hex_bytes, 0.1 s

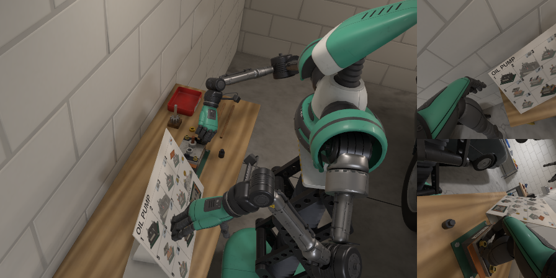R 90 1047 1153, -31 95 -5, 17 0 -99, 2, tips 16 34 124, 16 58 125, 6 44 72, -10 40 63, -22 39 57. L 68 790 554, 0 100 0, 100 0 -9, 96, tips 15 12 123, 21 -106 124, 4 -106 125, -13 -107 122, -28 -104 102. Base. Camera 1132, 7 67 74, 99 -11 0

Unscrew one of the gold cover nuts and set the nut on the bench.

8087FF8007428035CEFFF80080080080080080080080080080080080080A80E7FC800800800800800800000800800800800800800800800800800800800800800800800800800
